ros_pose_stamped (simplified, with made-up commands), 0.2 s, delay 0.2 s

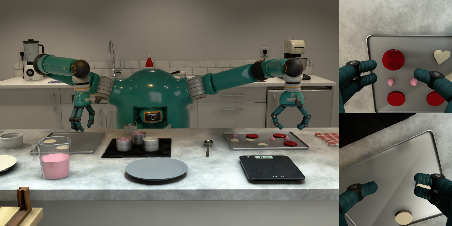R 504 -235 75, 1 1 -100, 95 -32 0, 53, tips 0 -35 133, 12 35 134, -12 35 134. L 517 566 73, 1 0 -100, -2 -100 0, 54, tips 0 36 133, 12 -35 134, -12 -35 134. Base. Camera 2003 127 448, -98 -2 -21, -2 100 -1
right_pose: {position: {x: 0.5044, y: -0.2352, z: 0.0748}, orientation: {x: -0.812, y: -0.584, z: -0.006, w: 0.002}}
right_gripper: {position: 0.0535}
right_thumb: {thumb_x: 0.0000, thumb_y: -0.0355, thumb_z: 0.1332}
right_index: {index_x: 0.0115, index_y: 0.0349, index_z: 0.1342}
right_middle: {middle_x: -0.0115, middle_y: 0.0353, middle_z: 0.1344}
left_pose: {position: {x: 0.5171, y: 0.5657, z: 0.0730}, orientation: {x: -1.000, y: 0.012, z: -0.004, w: 0.001}}
left_gripper: {position: 0.0540}
left_thumb: {thumb_x: 0.0000, thumb_y: 0.0360, thumb_z: 0.1333}
left_index: {index_x: 0.0115, index_y: -0.0351, index_z: 0.1345}
left_middle: {middle_x: -0.0115, middle_y: -0.0351, middle_z: 0.1345}
base: {forward: 0.0000, left: 0.0000, turn_left: 0.000}

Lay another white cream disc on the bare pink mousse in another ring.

right_pose: {position: {x: 0.4832, y: -0.3353, z: 0.0717}, orientation: {x: -0.797, y: -0.604, z: -0.004, w: 0.001}}
right_thumb: {thumb_x: 0.0000, thumb_y: -0.0356, thumb_z: 0.1332}
right_index: {index_x: 0.0115, index_y: 0.0348, index_z: 0.1343}
right_middle: {middle_x: -0.0115, middle_y: 0.0350, middle_z: 0.1341}
left_pose: {position: {x: 0.5173, y: 0.5657, z: 0.0729}, orientation: {x: -1.000, y: 0.012, z: -0.003, w: 0.002}}
left_gripper: {position: 0.0539}
left_thumb: {thumb_x: 0.0000, thumb_y: 0.0355, thumb_z: 0.1335}
left_index: {index_x: 0.0115, index_y: -0.0352, index_z: 0.1344}
left_middle: {middle_x: -0.0115, middle_y: -0.0352, middle_z: 0.1344}
base: {forward: -0.0002, left: 0.0000, turn_left: 0.000}
